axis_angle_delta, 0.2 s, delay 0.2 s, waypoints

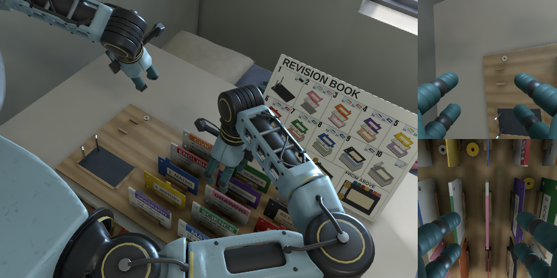R 428 -228 174, 0 0 -100, 100 -8 0, 54, tips 19 -34 131, 19 36 132, -19 36 132, -19 -36 132. L 498 63 290, 47 28 -84, -16 -90 -40, 54, tips 19 34 131, 19 -36 132, -19 -36 132, -19 36 132. Base. Camera -67 -373 897, 60 24 -77, 47 -88 9

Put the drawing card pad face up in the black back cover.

right position: 0.0 0.0 -1.0; rotation: 0.73 -0.49 -0.48 0.5; gripper: 1.9; thumb: 0.0 1.6 0.0; index: 0.0 -1.9 -0.1; middle: 0.0 -1.9 -0.1; ring: 0.0 1.9 -0.1
left position: 3.9 3.8 -2.1; rotation: 0.57 -0.71 -0.42 26.8; gripper: 1.9; thumb: 0.0 -1.6 0.0; index: 0.0 1.9 0.0; middle: 0.0 1.9 0.0; ring: 0.0 -1.9 0.0
base: 0.0 0.0 0.0
